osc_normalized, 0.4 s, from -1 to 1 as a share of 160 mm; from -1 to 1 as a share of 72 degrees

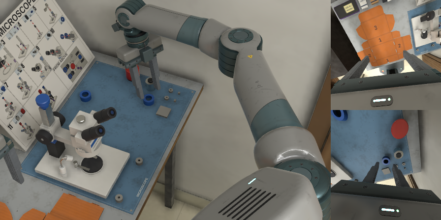R 626 -562 857, -24 9 -97, -34 -94 0, 50. L 588 32 1092, 0 0 -100, 0 -100 0, 128. Base. Camera 31 258 1969, 35 -54 -77, -84 -55 0

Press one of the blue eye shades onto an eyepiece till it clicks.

[0.002, 0.000, -0.027, 0.000, 0.000, 0.000, 0.22, 0.000, 0.000, 0.000, 0.000, 0.000, 0.000, -1.00, 0.000, 0.000, 0.000]
